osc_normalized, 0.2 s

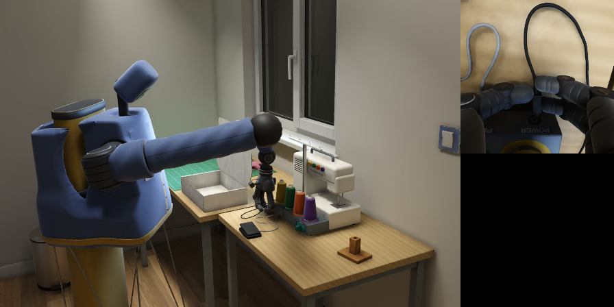R 540 323 25, -7 4 -100, -60 80 7, 5, tips 0 -17 158, 15 6 160, -15 15 160. Camera 835 -1647 858, -21 94 -27, 98 21 -4

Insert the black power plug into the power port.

[0.017, 0.012, 0.007, -0.035, 0.048, -0.111, 1.00, 0.000, 0.000, 0.000, 0.000, 0.000, 0.000, 0.000, 0.000, 0.000]
